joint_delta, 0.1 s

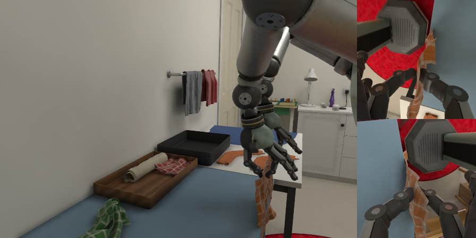R joints 125 18 -129 125 -44 26 14, 358 -68 155, -23 7 -97, -97 3 24, 0, tips 0 -10 146, 23 77 145, 0 3 148, -23 89 140. L joints 118 41 -122 129 -60 23 -3, 359 151 158, -24 -15 -96, 97 0 -24, 0, tips 0 10 145, 23 -78 145, 0 -8 147, -23 -78 145. Torso joints 706. Camera 283 869 448, 43 -88 -19, -90 -44 0

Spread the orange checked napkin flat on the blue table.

R452498501454477477458500t500511494i500500500m500481490r500501499 L470481483455512475472500t500489494i500500500m500518491r500500501
